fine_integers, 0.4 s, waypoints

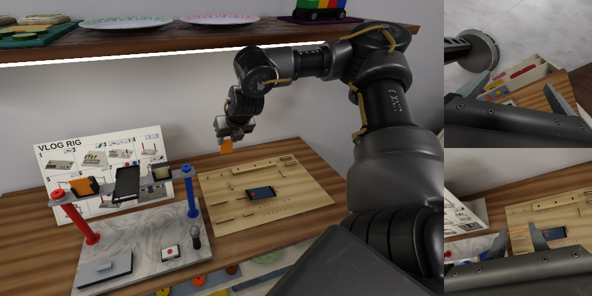R 532 -405 285, 46 -13 -88, -35 -93 -4, 43. L 355 411 296, 0 0 -100, 89 46 0, 110. Base. Head -38 38. Camera 118 -53 680, 61 -49 -62, -62 -78 0
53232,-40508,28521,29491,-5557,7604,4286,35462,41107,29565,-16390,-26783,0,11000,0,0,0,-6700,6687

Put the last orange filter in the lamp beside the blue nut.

53928,-25922,36429,30023,-5708,7882,3686,35460,41087,29555,-16391,-26785,13,11000,-1,1,-1,-6703,6688
